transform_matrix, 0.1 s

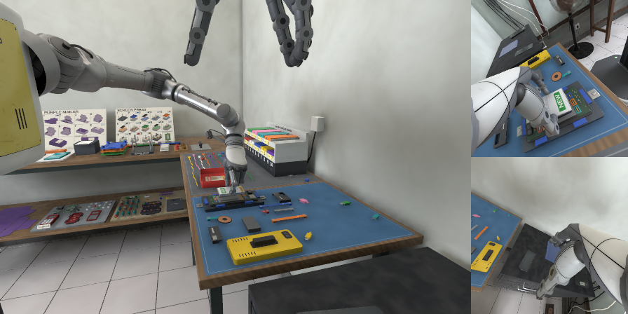R 514 -68 409, 0 0 -100, 100 0 0, 104, tips 9 -10 133, 25 112 135, 7 113 135, -11 113 131. L 496 381 52, -15 0 -99, -22 97 4, 32, tips 14 -17 124, 17 -81 124, 7 -49 68, -11 -46 60. Base. Camera 491 -381 364, 4 97 -25, 100 -4 -2
right matrix: 0.000 1.000 -0.002 0.514 1.000 0.000 -0.002 -0.068 -0.002 -0.002 -1.000 0.409; gripper: 0.104; thumb: 0.009 -0.010 0.133; index: 0.025 0.112 0.135; middle: 0.007 0.113 0.135; ring: -0.011 0.113 0.131
left matrix: -0.963 -0.223 -0.148 0.496 -0.227 0.974 0.005 0.381 0.143 0.038 -0.989 0.052; gripper: 0.032; thumb: 0.014 -0.017 0.124; index: 0.017 -0.081 0.124; middle: 0.007 -0.049 0.068; ring: -0.011 -0.046 0.060
base: 0.000 0.000 0.000

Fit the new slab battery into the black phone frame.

right matrix: 0.000 1.000 -0.001 0.514 1.000 0.000 -0.002 -0.068 -0.002 -0.001 -1.000 0.409
left matrix: -0.954 -0.261 -0.150 0.494 -0.264 0.965 -0.004 0.384 0.146 0.036 -0.989 0.038; gripper: 0.017; thumb: 0.015 -0.032 0.121; index: 0.019 -0.068 0.120; middle: 0.007 -0.048 0.068; ring: -0.011 -0.045 0.060
